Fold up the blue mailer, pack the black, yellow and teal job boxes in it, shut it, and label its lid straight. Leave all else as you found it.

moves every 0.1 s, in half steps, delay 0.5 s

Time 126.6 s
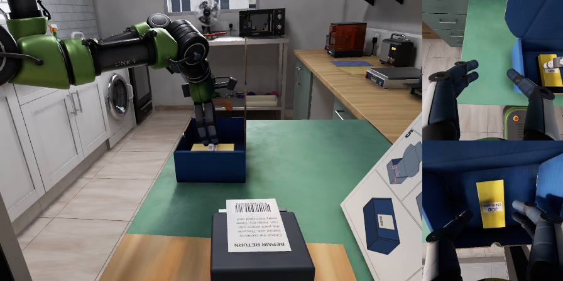C522 R496567426516599498490500401068t500457645i512542646m488542646e413509363 L492553477567574493484506402050t500534645i512467646m488467647e387520449

R477496348
R481496349
R487496348
R504498350498504500500
R520500353498508500500
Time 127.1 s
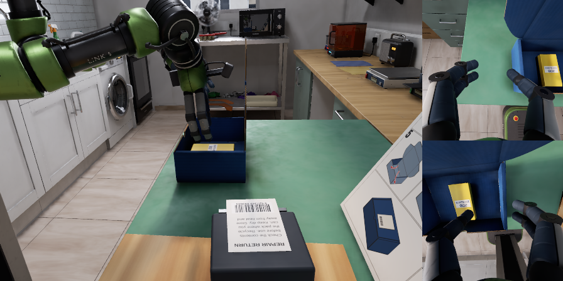C522 R492558400516599499490500401068t500457645i512542646m488542646e402516350 L492553477567574493484506402050t500534645i512467646m488467647e387520449

R535502355498512500500
R545500358500512500500
R549502357500514500500
R553500358500514500500
R553502358498514500500
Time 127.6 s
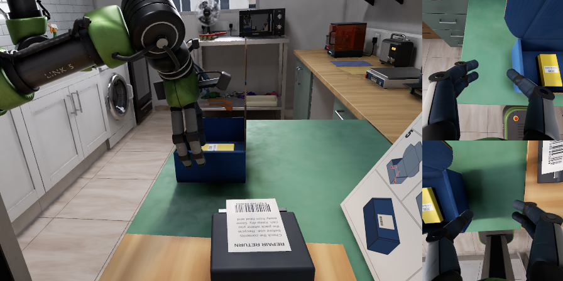C522 R490557373516599499489500401068t500457645i512542646m488542646e396518343 L492553477567574493484506402050t500534645i512467646m488467647e387520449

R553500358498514500500
R551502359498514500500
R551500359498514500500
R551500359498514500500
R551500359498514500500
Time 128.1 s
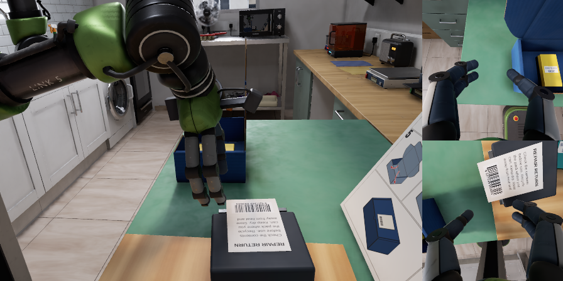C522 R501558343516599497479501402068t500457645i512542646m488542646e403516336 L492553477567574493484506402050t500534645i512467646m488467647e387520449

R551500359500514498500
R549500367500512498500
R536500402500510498500
hold
R505498479
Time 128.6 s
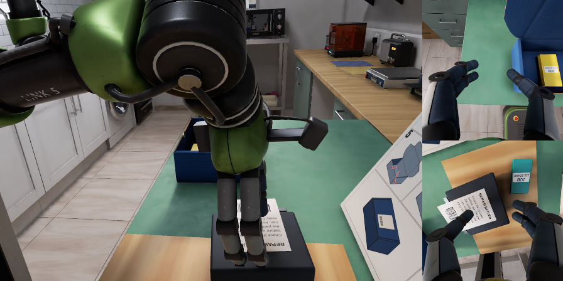C522 R511558315514599496470500404068t500457645i512542646m488542646e416510326 L492553477567574493484506402050t500534645i512467646m488467647e387520449

hold
hold
R498498500
hold
hold
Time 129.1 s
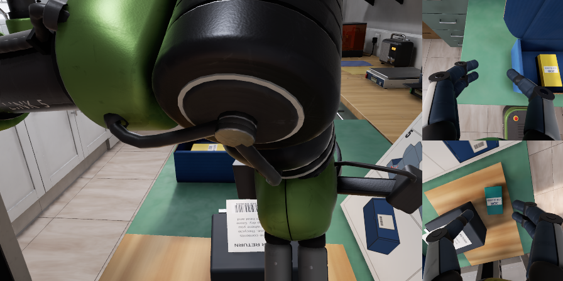C522 R518559297515599495465501406068t500457645i512542646m488542646e424504318 L492553476567574494484506402050t500534645i512467646m488467647e387520449

hold
R500498502
hold
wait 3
R493538497
R491576493500498500500
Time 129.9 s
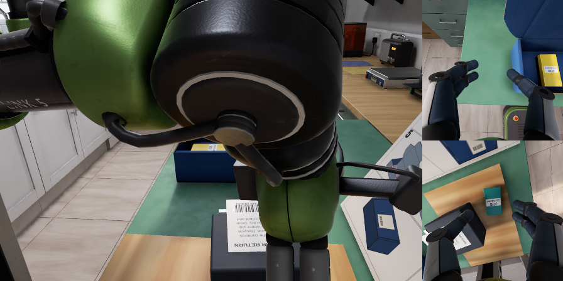C522 R518559297515599495465500406068t500457645i512542646m488542646e424504318 L492553477567574493484506402050t500534645i512467646m488467647e387520449

R491606491
R493610493
R495596495
R496576499t500504500i500496500m500496500
R498546502t500512500i500488500m500488500
R499524508t500512500i500488500m500488500
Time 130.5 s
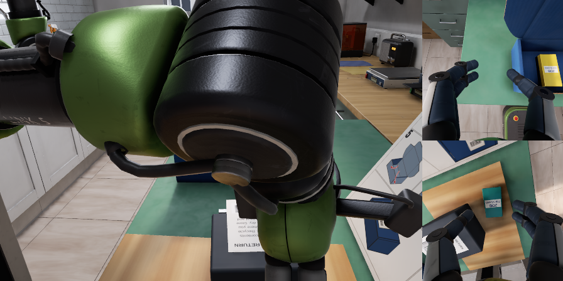C522 R518568296515599495465500406068t500457645i512542646m488542646e424504317 L492553477567574493484506402050t500534645i512467646m488467647e387520449

R500508512t500512500i500488500m500488500
R502500512t500501500i500499500m500499500
Rt500512497i500491498m500491498
Rt500522492i500483495m500483495
Rt500528490i500478494m500478494
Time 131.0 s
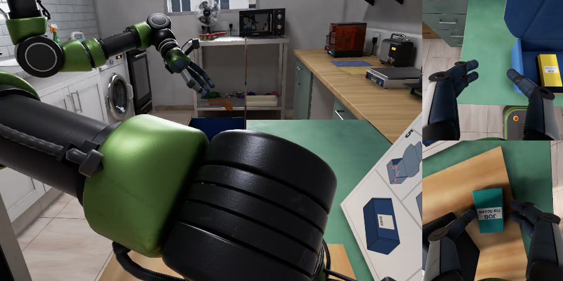C522 R517582296515599495465500406051t500466646i512533647m488534646e427501316 L492553477567574493484506402050t500534645i512467646m488467647e387520449

Rt500526491
Rt500526491i500476494m500477494
hold
hold
hold
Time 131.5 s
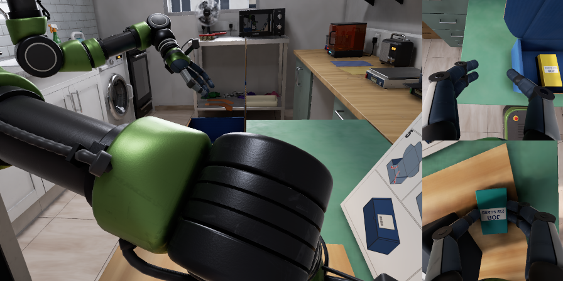C522 R518582297515599495465500406044t500470644i512531646m488531646e428501316 L492553477567574493484506402050t500534645i512467646m488467647e387520449

R498452500
R498408502
R495368509
R487364522
R474390557500496500500
R461426591500490502500
R452462621500488502500
R445484634500486502500
R444494638500486500500
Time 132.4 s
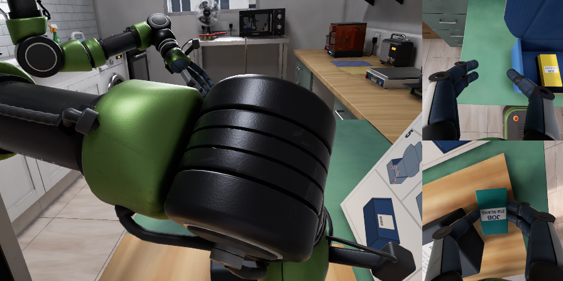C522 R518569298515599495465500406043t500470644i512531646m488531646e423505319 L492553477567574494484506402050t500534645i512467646m488467647e387520449

R442498638500486500500
R442498638500486500500
R442498638500486500500
R444500640502488500500
R444500640502488500500
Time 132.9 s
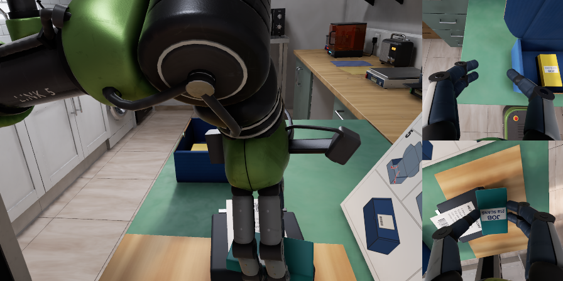C522 R512557314515599495470500404043t500470644i512531646m488531646e416510326 L492553477567574494484506402050t500534645i512467646m488467647e387520449

R444500638502488500500
R442498638502486500500
R448498639502486500500
R457500642502488502500
R475502643500492502500
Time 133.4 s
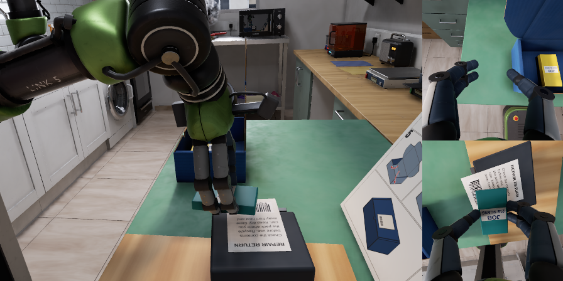C522 R500557344516599496480499402043t500470644i512531646m488531646e402517337 L492553477567574493484506402050t500534645i512467646m488467647e387520449

R492504647
R506504647
R514504648
R518502647
R520502647
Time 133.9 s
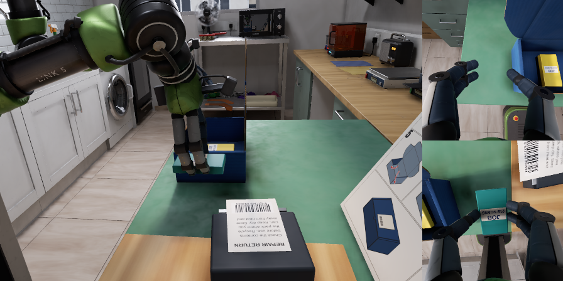C522 R490557372516599498488499401043t500470644i512531646m488531646e396518343 L492553477567574493484506402050t500534645i512467646m488467647e387520449

R520502643
R518504635
R516502617
R513502597
R507500562
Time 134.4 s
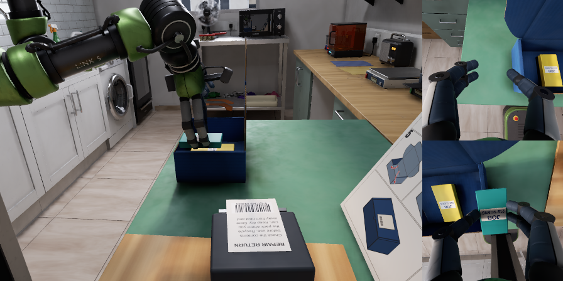C522 R492559401515599497490499401043t500470644i512531646m488531646e405515352 L492553477567574493484506402050t500534645i512467646m488467647e387520449

R503498532
hold
hold
hold
hold
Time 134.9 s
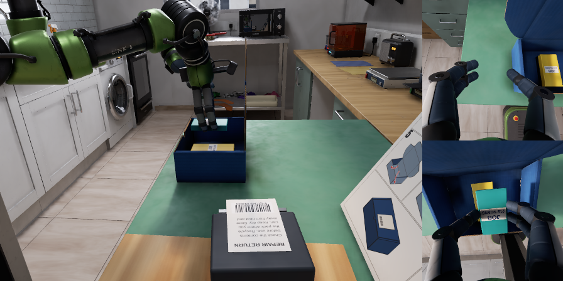C522 R496560425515599497489499401043t500470644i512531647m488531646e414509363 L492553477567574493484506402050t500534645i512467646m488467647e387520449

R498528500
R498554500
R498574498
R498574498
R497562496502500498500
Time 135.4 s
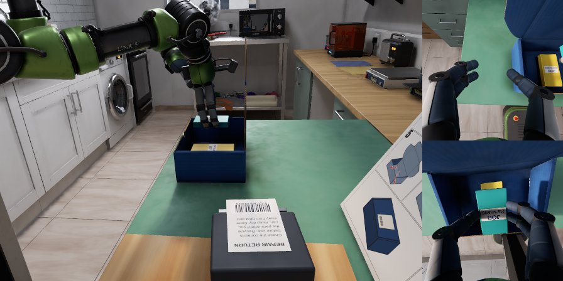C522 R497559428515599498490499401043t500470644i512531647m488531646e414508364 L492553477567574493484506402050t500534645i512467646m488467647e387520449

R497550496t500519495i500482495m500482496
R498530498t500507499i500494499m500494499
R498516498t500499500i500501500m500501500
Rt500498500i500502500m500502500
Rt500497500i500503500m500503500
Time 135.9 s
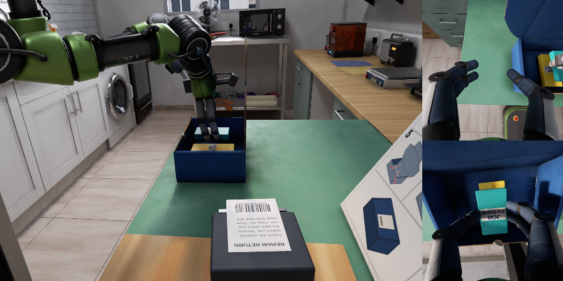C522 R497570428515599498490499401043t500470644i512531647m488531646e414508364 L492553477567574493484506402050t500534645i512467646m488467647e387520449

Rt500497500i500504500m500504500
Rt500492500i500507500m500507500
hold
Ri500504500
Rm500501500
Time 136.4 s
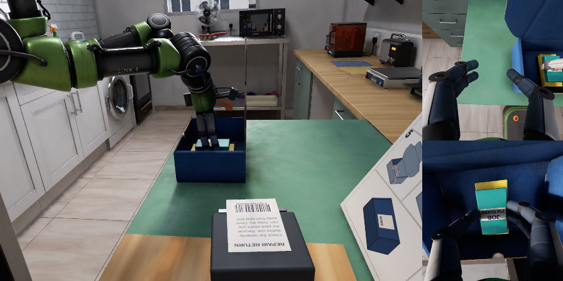C522 R497576428516599498490500401048t500467645i512533647m488533646e414508364 L492553477567574493484506402050t500534645i512467646m488467647e387520449

hold
hold
R494468499
R488436498t500504500i500496500m500496500
R481402485t500505500i500495500m500495500
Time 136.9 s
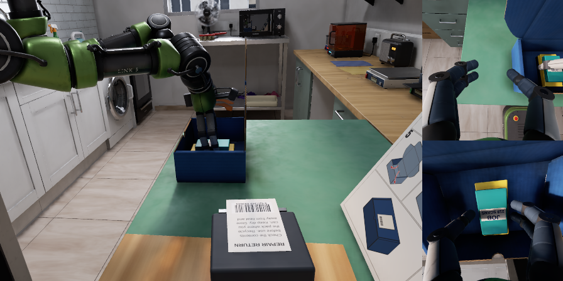C522 R497576428516599498490500401063t500459645i512540647m488540646e414508364 L492553477567574493484506402050t500534645i512467646m488467647e387520449

R475388467500500498500i500495500m500495500
R473404443498498488500t500500501i500499500m500499500
R470432422494496477500t500506500i500495500m500495500
R464458396493494467500t500502500i500497500m500498500
R461468376492494461500t500507499i500495499m500495499
R457472363492494459500t500499500i500499500m500499500
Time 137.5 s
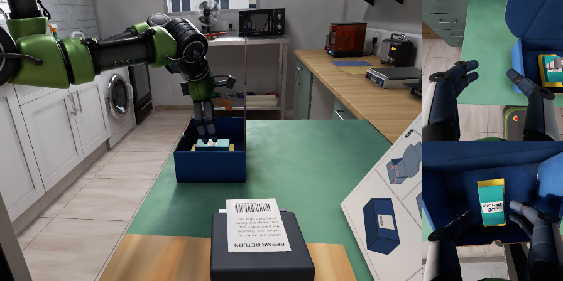C522 R495566427516599499490500401056t500463645i512537647m488536646e412509363 L492553477567574493484506402050t500534645i512467646m488467647e387520449

R456472355492494459500i500501500m500500501
R456472353492496459500m500501501
R456472353491496457500i500501500m500501500
R456472355491496457500
R457474363492494459500
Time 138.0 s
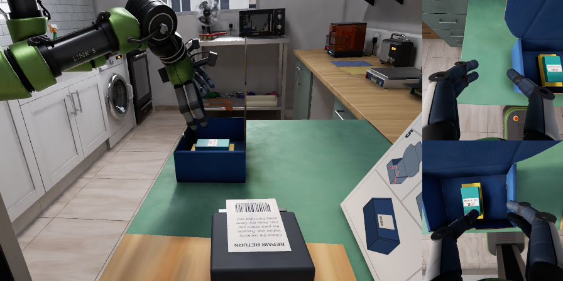C522 R489554407536593496493499400046t500468645i512532646m488532646e394518349 L492553477567574493484506402050t500534645i512467646m488467647e387520449

R468480398494496471500
hold
R492494477
hold
hold
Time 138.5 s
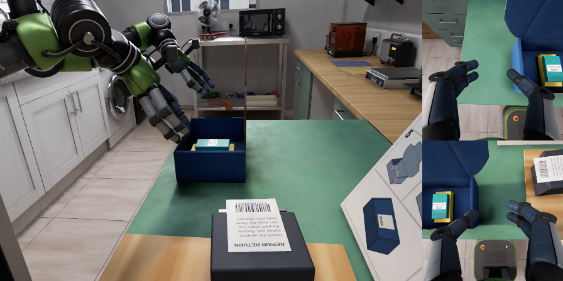C522 R481548379561579494496495400050t500466645i512533646m488533647e367520336 L492553477567574493484506402050t500534645i512467646m488467647e387520449

hold
hold
hold
hold
R498500498
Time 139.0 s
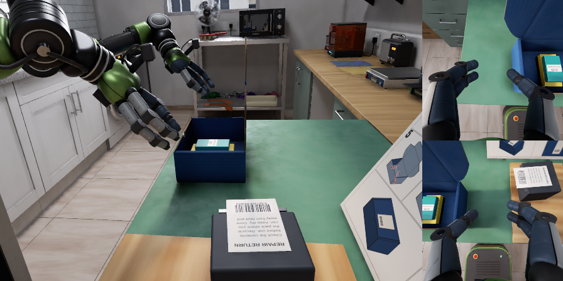C522 R479547372566575493497494400050t500466645i512533646m488533646e360519334 L492553477567574493484506402050t500534645i512467646m488467647e387520449

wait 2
R496496499 L498494498
R496484499e498484498 L498482498e500486500
R496466499e498468498 L498466498e500468500
R498448498e500452500 L498448500e500452500
R498432498e500444500 L498434500e502444502
R498430500e502442500 L498430500e502442502
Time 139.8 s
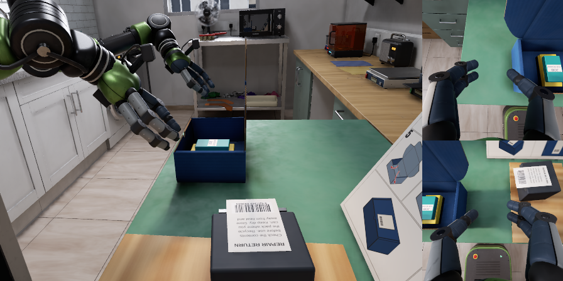C522 R479547372566575493496494400050t500466645i512533646m488533646e360519334 L492553477567574493484506402050t500534645i512467646m488467647e387520449

R498432500e502442500 L498432500e502442502
R498440500e500442500 L498440498e500442500
R498442498e500442500 L498440498e500442500
R498442498e498442500 L498442498e500442500
R498444498e498442500 L498444498e500442500
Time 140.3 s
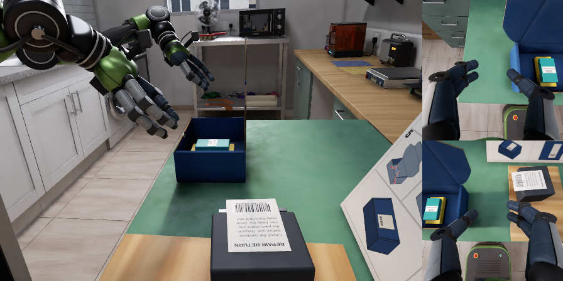C522 R479538372566575493496494400050t500466645i512533646m488533646e360511334 L492545477567574493484506402050t500534645i512467646m488467647e387512449

R498452498e496442499 L498452498e498442498
R498468500e496454499 L496468499e498456498
hold
hold
L498496500
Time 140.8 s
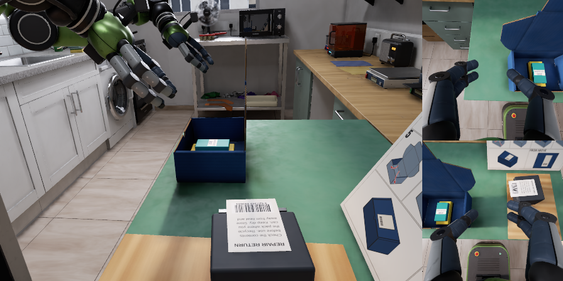C522 R479526372566575493496494400050t500466645i512533646m488533646e360499334 L492533477567574493484506402050t500534645i512467646m488467647e388501449

hold
hold
B500502499
B497510495
B493525488
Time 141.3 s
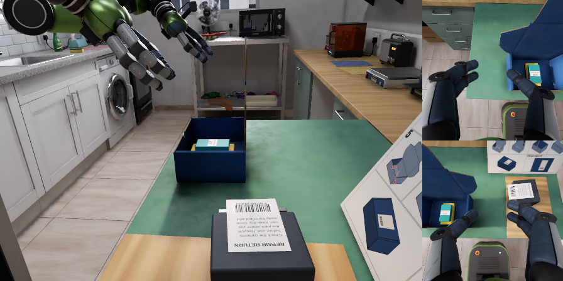C522 R479522372566575493496494400050t500466645i512533646m488533646e359494334 L492528477567574493484506402050t500534645i512467646m488467647e387495449

R497498505500500498500 B489539481
B487549476
R496496515 B487551475
B488547477
L501498496 B490537482
L502496488500500500500 B494522488
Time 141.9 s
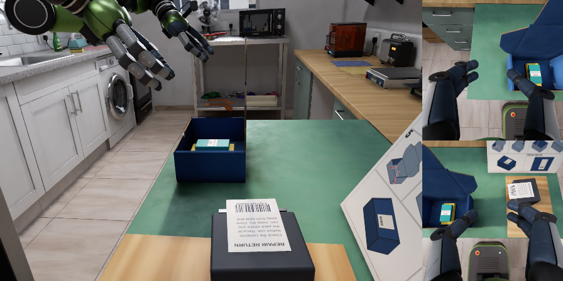C522 R478522373566575493495494400050t500466645i512533646m488533646e358494338 L493528477566574493482507402050t500534645i512467646m488467647e387495453

hold
hold
hold
hold
hold
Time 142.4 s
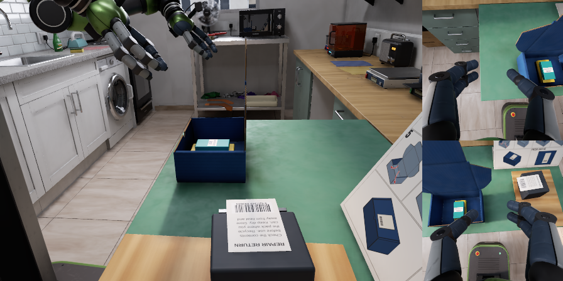C522 R472521392566574486487493401050t500466645i512533646m488533646e349493365 L496528495566574486474505404050t500534645i512467646m488467647e389495476

hold
hold
hold
L497498494
hold
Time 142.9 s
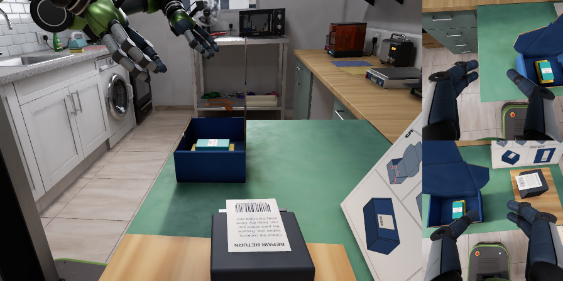C522 R472522388566574487486494401050t500466645i512533646m488533646e349493365 L496528492566574487473506404050t500534645i512467646m488467647e389495476

hold
hold
hold
R517512489498486500500t500502500i500498500m500498500 L509512493499512496500t500498500i500502500m500502500
R537526478496470503500t500504500i500497500m500497500 L520526483499524494500t500496500m500503500
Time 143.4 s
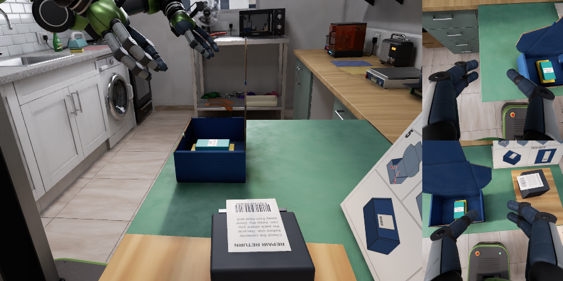C522 R472522390566574486486494401050t500466645i512533646m488533646e349494365 L496528493566574486474505404050t500534645i512467646m488467647e389495476

R554538468496458503500t500502500i500498500m500498500 L531538475499534490500t500498500m500502500
R562540466496452503500t500505499i500496499m500496499 L534542473499540490500
R563542464497452505500t500499500i500500501m500499500 L534542473499540490500
R561540464495452505500t500499500i500501500m500501500 L534542473499540490500
R561540464495452505500t500498501m500501501 L532542473499540490500
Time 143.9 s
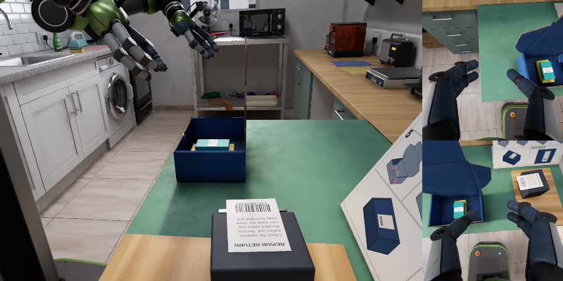C522 R473522389566574488489493401049t500466645i512532646m488532646e351494366 L497529493566574485471506404048t500533645i512468646m488468647e390495477

R559540465494452503500 L532542473499540490500
R561542464495452505500 L532538473499540490500
R561540464495452505500 L532534473499540490500
R554536470495452505500 L534530473499536496500
R549528476495454507500 L540528470500530502500
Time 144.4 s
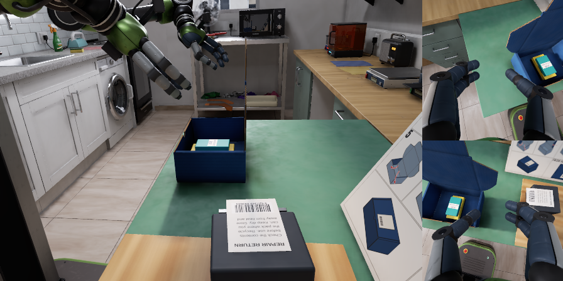C522 R484530384565576505517491402044t500469645i512530647m488530646e365495368 L503536488565570469450507414046t500532645i512469646m488469647e398494481

R563524486498464514500 L553520464500520514500
R581518498502478524500 L560512455502510524500
R584512524503490530500 L554502441502504526500
R574504549502498528500 L540500427503500520500
R549498569501500520500 L519498426
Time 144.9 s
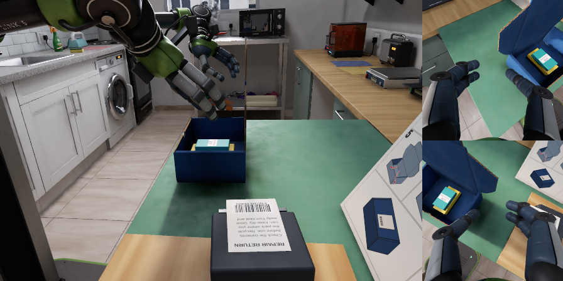C522 R497539377558578524551488415046t500468646i512531646m488531647e390492363 L510545481557565450428510431046t500532645i512469646m488469647e415491487

R525496573 L504496431
R506494554 L495494452500500502500
R499496531
hold
hold
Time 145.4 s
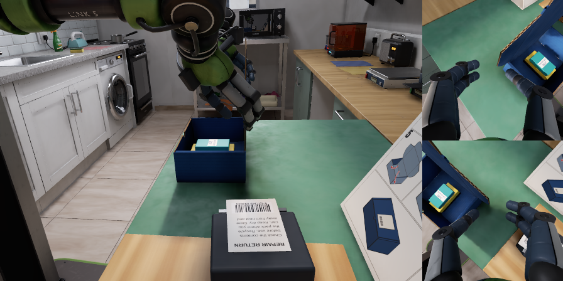C522 R511543380541585531563498422046t500468646i512531646m488531647e415481362 L521547471545572447423501436046t500532645i512469646m488469647e428485487

L500500498
hold
hold
hold
L494496501
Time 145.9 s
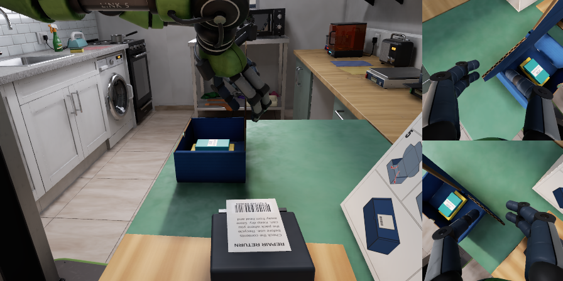C522 R513542389539587531563500422046t500468646i512531646m488531647e417480364 L520547464544573448423500436046t500532645i512469646m488469647e427486485

R496498499 L494496499
hold
hold
hold
Rt500505500i500496501m500495500 Lt500496500i500504500m500504500
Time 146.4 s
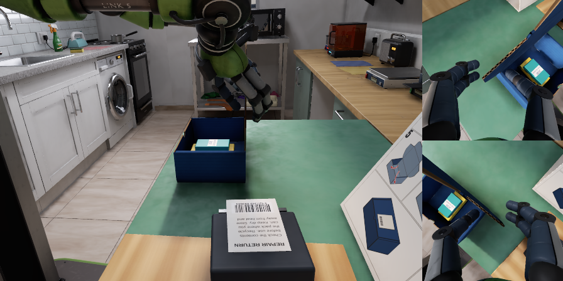C522 R514543389539587531563500422046t500468646i512531646m488531647e418480364 L521547464543573447423500436046t500532645i512469646m488469647e427486485

Rt500512500i500488501m500487500 Lt500488500i500512500m500512500
Rt500513500i500488500m500487500 Lt500488500i500512500m500512500
Rt500508500m500496500 Lt500489500i500511500m500511500
Rt500508498i500493498m500493498 Lt500493498i500505499m500506499
Rt500503500i500496500m500496500 Lt500484494i500512496m500513496
Rt500507498i500495499m500494499 Lt500480490i500516493m500517493
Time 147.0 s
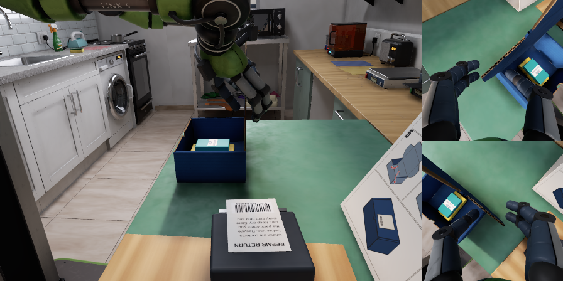C522 R514543389539587531563500422042t500470646i512530647m488528647e417480364 L520547463543573447423500436042t500530645i512471646m488471647e427486485

Rt500512495i500492497m500491497 Lt500487494i500511496m500512495
R496498501500502500500t500505498i500497499m500495498 L496496499500498498500t500497500i500501501m500508498
R488498502500514500500t500501500m500496499 L488498500500486500500t500500502i500497503m500506499
R481496505500526500500 L477498497500472500500t500501502i500497502m500505499
R471498508500536500500 L467498493500460500500t500501501i500498501
